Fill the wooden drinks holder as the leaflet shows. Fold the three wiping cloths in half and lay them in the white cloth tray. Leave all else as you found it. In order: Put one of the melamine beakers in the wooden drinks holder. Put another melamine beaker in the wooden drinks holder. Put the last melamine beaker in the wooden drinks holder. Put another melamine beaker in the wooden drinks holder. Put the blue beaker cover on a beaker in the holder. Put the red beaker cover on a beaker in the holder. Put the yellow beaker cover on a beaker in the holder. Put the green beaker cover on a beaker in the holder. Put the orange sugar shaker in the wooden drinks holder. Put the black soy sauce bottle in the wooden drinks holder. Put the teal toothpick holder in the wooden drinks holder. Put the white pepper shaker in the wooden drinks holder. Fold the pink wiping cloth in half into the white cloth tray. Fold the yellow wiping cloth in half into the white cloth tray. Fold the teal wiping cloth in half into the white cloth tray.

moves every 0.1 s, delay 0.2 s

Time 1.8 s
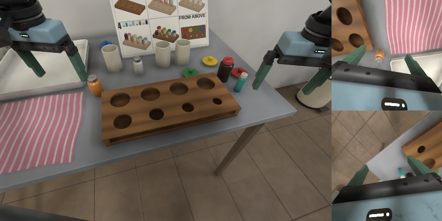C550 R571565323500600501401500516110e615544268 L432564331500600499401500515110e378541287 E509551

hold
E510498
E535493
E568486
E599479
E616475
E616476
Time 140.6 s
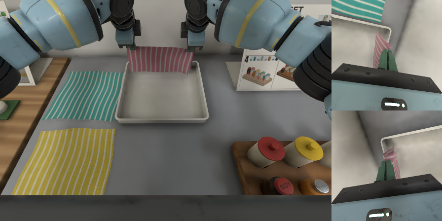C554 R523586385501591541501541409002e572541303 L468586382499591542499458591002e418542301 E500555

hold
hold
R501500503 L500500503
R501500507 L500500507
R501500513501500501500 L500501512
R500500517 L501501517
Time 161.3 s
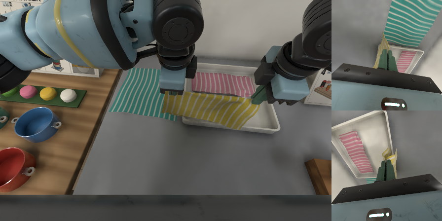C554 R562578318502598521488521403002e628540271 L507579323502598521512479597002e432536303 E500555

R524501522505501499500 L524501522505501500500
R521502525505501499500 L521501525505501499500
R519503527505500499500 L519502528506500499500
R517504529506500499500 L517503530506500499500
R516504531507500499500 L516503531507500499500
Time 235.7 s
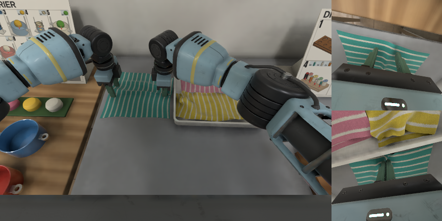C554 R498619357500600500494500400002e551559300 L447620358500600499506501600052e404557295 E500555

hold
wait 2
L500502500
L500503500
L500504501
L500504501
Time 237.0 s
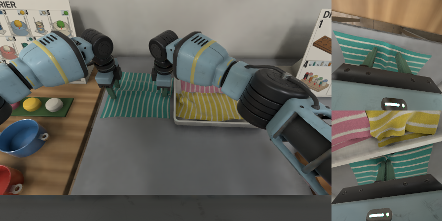C554 R498619357500600501494501400002e551559301 L447621358500600499506501600052e405558295 E500555

L500505500500500500493
hold
L500505500500500500493
hold
hold
hold
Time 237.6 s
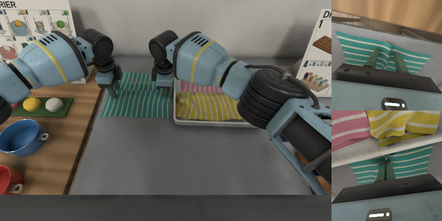C554 R498619357500600501494501400002e551559301 L447621358500600499506501600042e405558295 E500555

L500505501500500500493
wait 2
L500504500
L500504500500500500493
hold
L500505501
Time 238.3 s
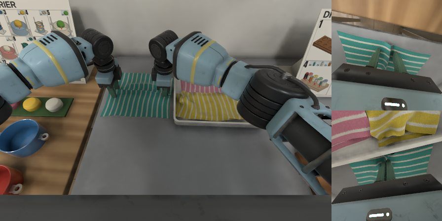C554 R498619357500600501494501400002e551559301 L447621358500600499506501600030e404558295 E500555

hold
L500505501500500500495
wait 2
L499504500
L499505500500500500493
hold
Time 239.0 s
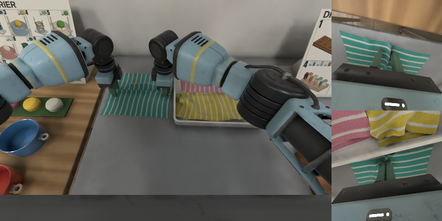C554 R498619357500600501494501400002e551559301 L447621358500600499507501600025e405558295 E500555

hold
hold
L500504501499500500495
hold
L500505500500500500500
hold
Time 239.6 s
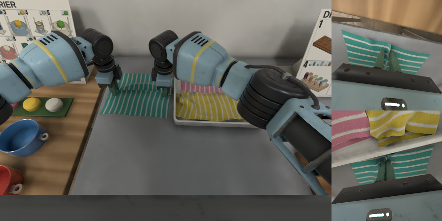C554 R498619357500600501494500400002e551559301 L447621358500600498507502600014e405558296 E500555

L500505500500500500495
hold
hold
hold
L500505499499500500497
L500505499499500500497
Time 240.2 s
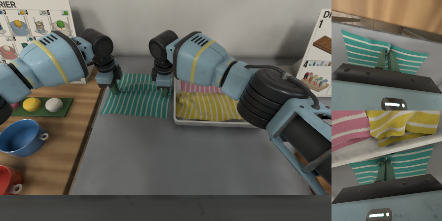C554 R498619357500600501494501400002e551559301 L447621358500600499506501600010e405558295 E500555

hold
hold
L500505499499500500497
hold
hold
hold
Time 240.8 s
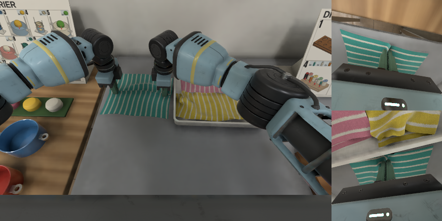C554 R498619357500600500494500400002e551559301 L447621358500600499506501600002e405558296 E500555

hold
L499505499500500500504
hold
L499505498499500500500
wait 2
R501503500 L499503499
R501500500 L499500499
R501496500 L500495499
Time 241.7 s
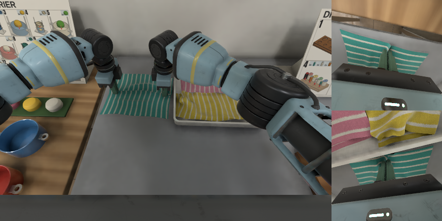C554 R498619357500600500494500400002e551559300 L447621358500600499506501600002e404558295 E500555

R500490500 L500489499
R500484500 L500482499501500500500
R500480500501500499500 L500478500502500500500
R500476499503500499500 L499475500504500500500
R500474499505500499500 L500473499505499500500
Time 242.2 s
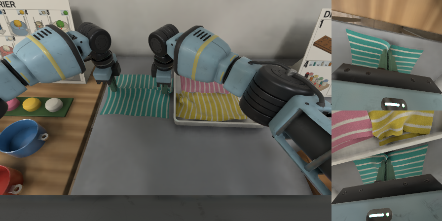C554 R498613357500600501494501400002e552557301 L447614358500600500506500600002e403555295 E500555

R501471500507500500500 L501470499507499499500
R501470499509500500500 L501469499509500499500
R503468499511500499500e519484503 L502468499512500499500e484485493
R505468500513499499500 L505467499513500499500
R510470501513499499500 L510469500513500499500
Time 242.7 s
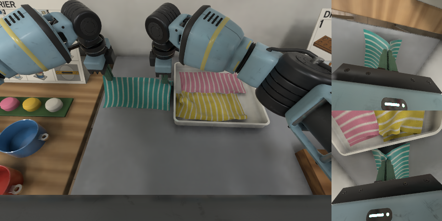C554 R499597356501599516494516402002e561550303 L447598357501599516506484599002e395549292 E500555

R515473502513500499500 L515473502513500500500
R522477505512500499500 L523476504512500500500
R529482506510499499500 L530481505510500499500
R536487508508499500500 L536487507508499499500
R541492510506500500500 L541491509507499500500
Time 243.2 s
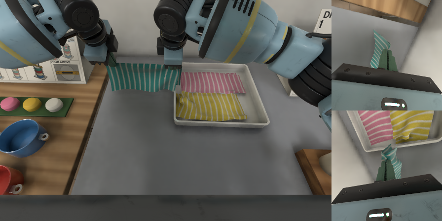C554 R511582358502591540496541409002e576544302 L459583359502592540505460592002e396544293 E500555

R544496510504500500500e537497490 L545496509505500500500e535495516
R546499511503499500500 L547499510503500500500
R547499511502499500500 L547499510503500500500
R548500511502500500500 L547500510503499500500
R546501511502500500500 L546500510503499500500
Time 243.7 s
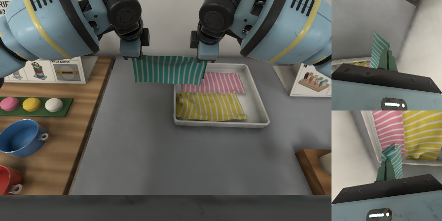C554 R533580363502589546496546411002e596544296 L482581364502589546504454589002e415542301 E500555

R544502512503500500500 L544501510503500500500
R541502512503500499500 L541502510
R538503511e520499487 L538503511502500500500e540496500
R535504511502500500500e517499488 L535504511503500499500
R534505511 L533505511
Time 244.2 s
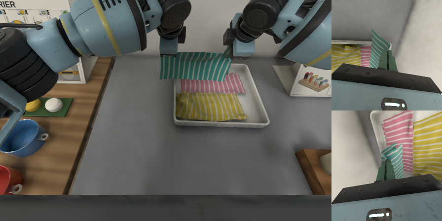C554 R557581369502587550497550413002e609545288 L505582370501587549503451587002e439541303 E500555

R530506511502500500500 L529505510502500500500
R526506510 L526506509
R520504508 L521505508502500500500
R516503506501500500500 L516503506
R511502504 L510502505
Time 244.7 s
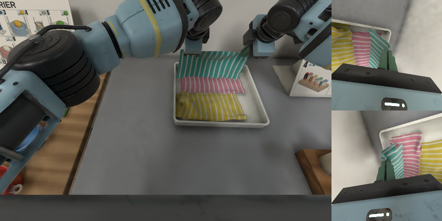C554 R572584375502585552497552415002e615547284 L521585375501586552503448586002e459542300 E500555

R507501503 L506501503
L503501501
hold
R500500500
hold
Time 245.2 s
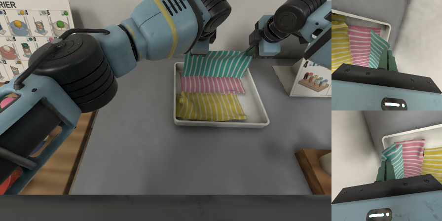C554 R576584376502585552497552415002e616547283 L524585376502585552503448585002e465542298 E500555

hold
hold
hold
hold
hold
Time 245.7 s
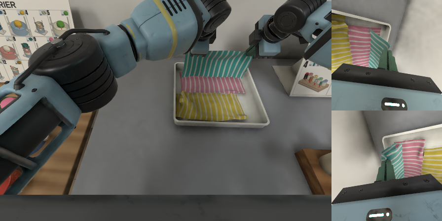C554 R576584376502585552497552415002e616547283 L524586376502585552503448585002e465542298 E500555

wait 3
R500502498 L501501499
R501504497 L501503497501500500500
R503507495 L502506495
R503508493 L503507493
R503508490 L504507491
R502507487 L503506488
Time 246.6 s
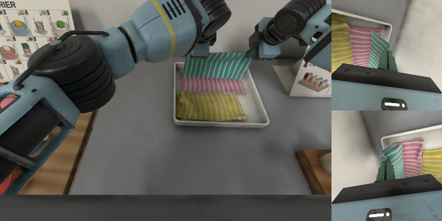C554 R577587374502585553497553415002e618548281 L525588374502585553503447585002e463543299 E500555

R502506485 L501505485
R501505483 L500505483
R501505481 L501506482
R501506481 L501507482
R500508482e510499489 L500509482
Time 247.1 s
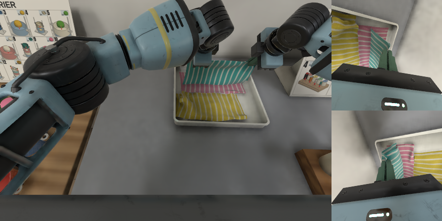C554 R577590367502585553497553415002e623550276 L526590367502585553503447585002e458546300 E500555

R499511483 L499511483e490504502
R499512483499500500500 L500512483499500500500e491504501
R500512483 L500512483e493506501
R500512483499499500500 L500513483499500500500
R500513483 L499513484499500500500
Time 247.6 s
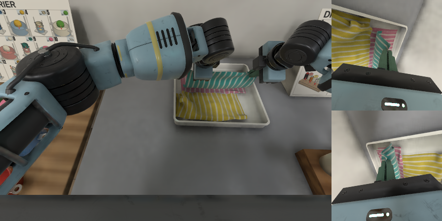C554 R577595356502585552497552415002e628550270 L526596356502585552503448585002e453549301 E500555

R499514484499500501500 L499514484
R499515484 L500515484499500500500
R500514484499500500500 L500515485499500500500
R500514484 L499514485499500500500
R499513486499500500500 L499514486499500500500
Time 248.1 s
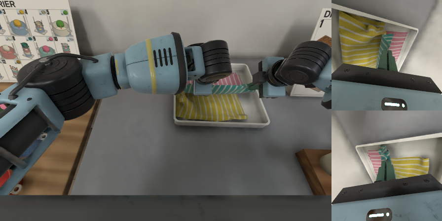C554 R577602348502586551497551414002e631553265 L525603348502586551503449586002e450553301 E500555

R499513487 L500513488
R500513488 L500513488
R500512489 L500512489
R500509492 L500509492
R500506495 L500506495
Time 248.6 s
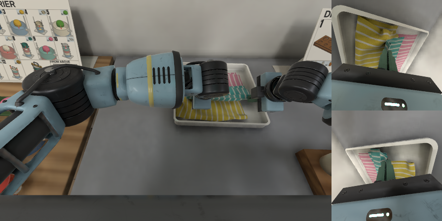C554 R577609340502587550497550413002e633555261 L525610341502586550503450586002e449558300 E500555

R500504497 L499504497
hold
L500500500
hold
R500500500
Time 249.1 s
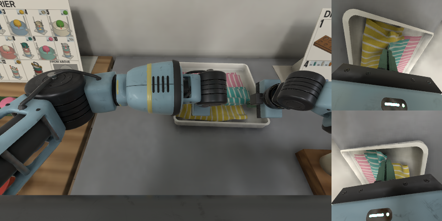C554 R577612338502587550497550413002e633555260 L525612339502586550503450586002e448559300 E500555

R500502498 L500501498
R500504496 L500502497
R500505496 L500503496
R500505496 L500502497
L500501498
R500501499
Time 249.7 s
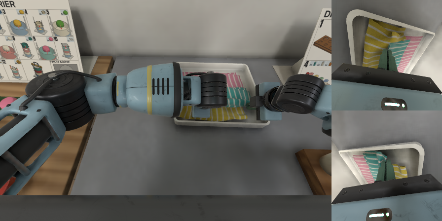C554 R577614337502587550497550413002e634556259 L525613337502586550503450586002e448560300 E500555

hold
hold
R500500500500500500520 L500500500499500500520
hold
hold
hold
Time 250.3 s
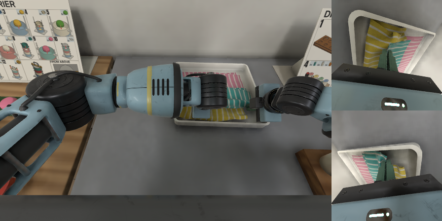C554 R577614337502587550497550413015e634556259 L525613337502587549503450587018e448560300 E500555

hold
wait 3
R500498499 L500498499
R500495498 L500495498
R500491496 L499491496e498492502
R499487494 L499488493501500500500
